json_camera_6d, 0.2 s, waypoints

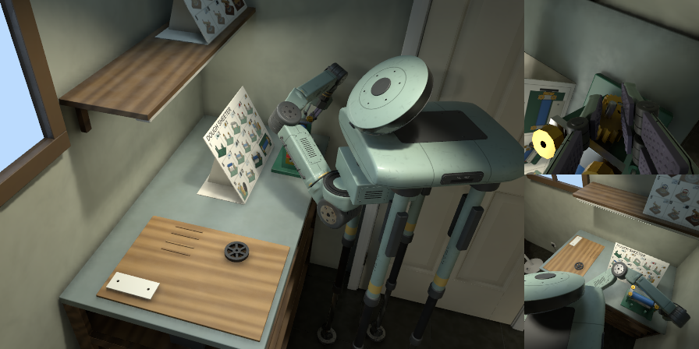R 190 -236 1890, -43 66 62, 90 26 35, 20. Base. Camera 1082, 3 -79 -61
{"arm": {"position": [0.190, -0.236, 1.890], "rotation": [-0.071, -0.707, 0.704, 0.901, 0.258, 0.350], "gripper": 0.020}, "base": [0.000, 0.000, 0.000]}

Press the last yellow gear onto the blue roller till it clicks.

{"arm": {"position": [0.187, -0.232, 1.886], "rotation": [-0.084, -0.684, 0.725, 0.896, 0.267, 0.356], "gripper": 0.020}, "base": [0.000, 0.000, 0.001]}
